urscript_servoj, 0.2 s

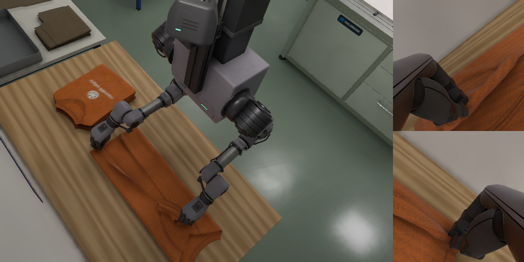R joints -26 -3 110 -1 -33 -2, 372 -256 29, 25 0 -97, 97 0 25, 0, tips 13 38 124, 21 49 125, 5 52 126, -11 47 122, -28 49 110. L joints -43 -5 121 0 -26 -5, 275 253 46, 26 0 -97, -97 0 -26, 0, tips 15 -39 125, 21 -52 126, 5 -49 127, -11 -47 122, -28 -48 109. Torso joints 554. Base. Camera 649 446 1362, -45 -31 -84, -75 65 16
servoj([-0.4488, -0.0513, 1.9239, -0.0124, -0.5716, -0.0396]) # right
rq_move(255) # right
set_thumb([0.013, 0.038, 0.124]) # right
set_index([0.021, 0.049, 0.125]) # right
set_middle([0.005, 0.052, 0.126]) # right
set_ring([-0.011, 0.047, 0.122]) # right
set_little([-0.028, 0.049, 0.110]) # right
servoj([-0.7430, -0.0857, 2.1143, 0.0080, -0.4602, -0.0906]) # left
rq_move(255) # left
set_thumb([0.015, -0.039, 0.125]) # left
set_index([0.021, -0.052, 0.126]) # left
set_middle([0.005, -0.049, 0.127]) # left
set_ring([-0.011, -0.047, 0.122]) # left
set_little([-0.028, -0.048, 0.109]) # left
set_torso([0.554])
set_base([0.000, 0.000, 0.0000])

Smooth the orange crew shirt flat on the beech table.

servoj([-0.4628, -0.0493, 1.9321, -0.0110, -0.5652, -0.0392]) # right
set_thumb([0.021, 0.079, 0.100]) # right
set_index([0.019, 0.025, 0.113]) # right
set_middle([0.005, 0.039, 0.119]) # right
set_ring([-0.010, 0.048, 0.122]) # right
set_little([-0.029, 0.050, 0.110]) # right
servoj([-0.7639, -0.0880, 2.1056, 0.0143, -0.4308, -0.0983]) # left
set_thumb([0.022, -0.082, 0.100]) # left
set_index([0.019, -0.026, 0.114]) # left
set_middle([0.005, -0.035, 0.118]) # left
set_little([-0.028, -0.049, 0.109]) # left
